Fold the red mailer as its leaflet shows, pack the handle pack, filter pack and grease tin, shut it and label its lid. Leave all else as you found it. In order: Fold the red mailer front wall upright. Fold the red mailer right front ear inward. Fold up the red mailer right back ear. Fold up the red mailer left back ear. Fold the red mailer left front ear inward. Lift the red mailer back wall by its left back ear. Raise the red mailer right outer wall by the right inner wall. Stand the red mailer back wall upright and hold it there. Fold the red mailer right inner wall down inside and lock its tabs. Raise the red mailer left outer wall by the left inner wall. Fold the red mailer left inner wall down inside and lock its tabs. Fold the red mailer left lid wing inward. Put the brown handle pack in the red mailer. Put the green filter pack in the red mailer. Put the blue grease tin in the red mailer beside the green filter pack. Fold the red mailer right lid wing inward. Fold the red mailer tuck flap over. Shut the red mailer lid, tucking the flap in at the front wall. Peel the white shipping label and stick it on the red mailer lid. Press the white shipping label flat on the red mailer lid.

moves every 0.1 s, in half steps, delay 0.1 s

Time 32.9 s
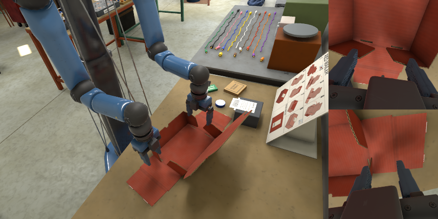C542 R473665360509600501436507423049e410618412 L525669415502600499426502567093e482616483

R457568445503500503500
R463578453503500503500
R469574459503500503500
R482546475502500504500
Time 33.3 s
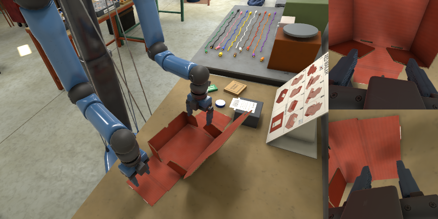C542 R462679348507600505436508424049e409617407 L525669415502600499426503567093e482616483

R498516490
L499538507502500505500
R505502498
hold
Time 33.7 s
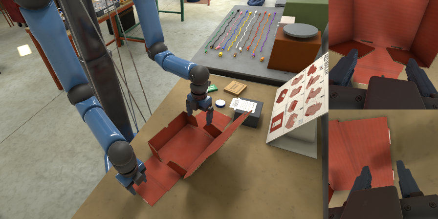C542 R459685345506600506436508424049e410617405 L525669415502600499426502567093e482616483

R506502495 L499538507504502505500
R508502494 L497540508506502508492
R508502494 L496540511509502509500
R508504494 L496542511509502511483
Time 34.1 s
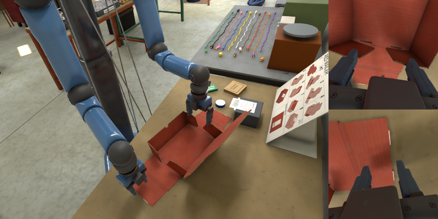C542 R460685345506600506436508424049e410616405 L525669415501600499426501567093e483616482

R508504494500502500500 L497540508510502513500
L497536508509502511500
R505502498 L499536507
L502536505505500506493
